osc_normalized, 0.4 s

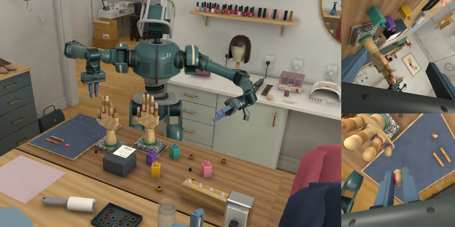R 474 -318 292, -4 -6 -100, 53 -85 3, 14. L 546 304 212, 37 -85 -38, 72 0 70, 100. Base. Camera 2016 -13 960, -89 5 -45, 4 100 3

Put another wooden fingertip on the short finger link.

[0.197, 0.407, 0.247, -0.059, 0.042, 0.683, 1.00, 0.000, 0.000, 0.000, 0.000, 0.000, 0.000, -0.81, 0.000, 0.000, 0.000]
